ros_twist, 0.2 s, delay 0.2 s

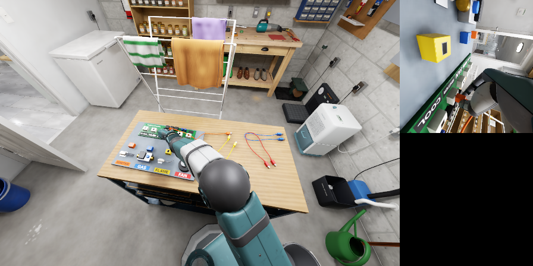R 94 757 63, 56 61 -56, -73 69 3, 0, tips 13 37 123, 16 58 126, 6 45 63. Base. Head 58 52. Camera -20 237 683, 33 52 -79, 85 -53 0

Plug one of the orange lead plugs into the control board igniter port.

twist: {linear: {x: -0.004, y: -0.001, z: 0.002}, angular: {x: 0.00, y: 0.00, z: 0.00}}
gripper: {position: 0.000}
thumb: {thumb_x: -0.005, thumb_y: 0.001, thumb_z: 0.005}
index: {index_x: 0.000, index_y: 0.000, index_z: 0.000}
middle: {middle_x: 0.000, middle_y: 0.000, middle_z: 0.000}
cmd_vel: {linear: {x: 0.000, y: 0.000}, angular: {z: 0.00}}
head: {pan: 0.00, tilt: 0.00}
